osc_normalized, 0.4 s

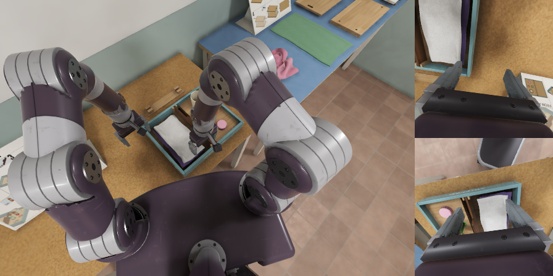R 318 -81 175, 1 2 -100, -47 88 1, 94. L 426 178 171, 1 -1 -100, -47 88 -2, 94. Base. Camera 2 -15 880, 43 -11 -90, -25 -97 0

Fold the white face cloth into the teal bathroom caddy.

[-0.090, -0.330, 0.095, 0.000, 0.000, 0.000, -1.00, -0.347, 0.380, 0.111, 0.006, -0.002, -0.002, -1.00, 0.000, 0.000, 0.000]
